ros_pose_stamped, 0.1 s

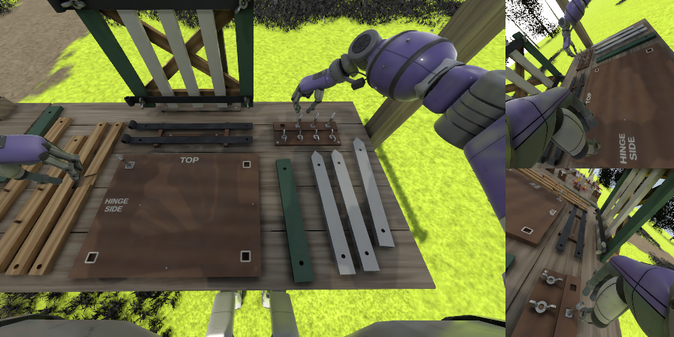R 618 -181 919, 0 0 -100, 30 95 1, 19, tips 15 30 124, 24 65 126, 6 64 125, -10 40 66. L 311 430 991, 0 0 -100, -50 87 0, 20, tips 15 -29 124, 24 -64 125, 7 -65 125, -10 -40 66. Base. Head 0 60. Camera 138 0 1333, 50 0 -87, 0 -100 0
right_pose: {position: {x: 0.6181, y: -0.1808, z: 0.9187}, orientation: {x: 0.153, y: 0.988, z: 0.002, w: 0.001}}
right_gripper: {position: 0.0193}
right_thumb: {thumb_x: 0.0151, thumb_y: 0.0299, thumb_z: 0.1241}
right_index: {index_x: 0.0235, index_y: 0.0646, index_z: 0.1257}
right_middle: {middle_x: 0.0060, middle_y: 0.0639, middle_z: 0.1248}
right_ring: {ring_x: -0.0100, ring_y: 0.0403, ring_z: 0.0659}
left_pose: {position: {x: 0.3111, y: 0.4301, z: 0.9909}, orientation: {x: -0.258, y: 0.966, z: 0.000, w: 0.001}}
left_gripper: {position: 0.0201}
left_thumb: {thumb_x: 0.0152, thumb_y: -0.0295, thumb_z: 0.1241}
left_index: {index_x: 0.0238, index_y: -0.0644, index_z: 0.1253}
left_middle: {middle_x: 0.0066, middle_y: -0.0647, middle_z: 0.1255}
left_ring: {ring_x: -0.0101, ring_y: -0.0401, ring_z: 0.0661}
base: {forward: 0.0000, left: 0.0000, turn_left: 0.000}
head: {pan: 0.002, tilt: 1.052}

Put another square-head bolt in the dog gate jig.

right_pose: {position: {x: 0.6171, y: -0.1788, z: 0.9117}, orientation: {x: 0.174, y: 0.985, z: 0.002, w: 0.001}}
right_gripper: {position: 0.0191}
right_thumb: {thumb_x: 0.0152, thumb_y: 0.0297, thumb_z: 0.1241}
right_index: {index_x: 0.0237, index_y: 0.0637, index_z: 0.1250}
right_middle: {middle_x: 0.0060, middle_y: 0.0635, middle_z: 0.1249}
right_ring: {ring_x: -0.0102, ring_y: 0.0404, ring_z: 0.0663}
left_pose: {position: {x: 0.3113, y: 0.4301, z: 0.9908}, orientation: {x: -0.259, y: 0.966, z: 0.000, w: 0.001}}
left_gripper: {position: 0.0202}
left_index: {index_x: 0.0238, index_y: -0.0642, index_z: 0.1252}
left_middle: {middle_x: 0.0064, middle_y: -0.0654, middle_z: 0.1255}
left_ring: {ring_x: -0.0101, ring_y: -0.0404, ring_z: 0.0662}
base: {forward: -0.0001, left: 0.0002, turn_left: 0.000}
head: {pan: 0.002, tilt: 1.049}
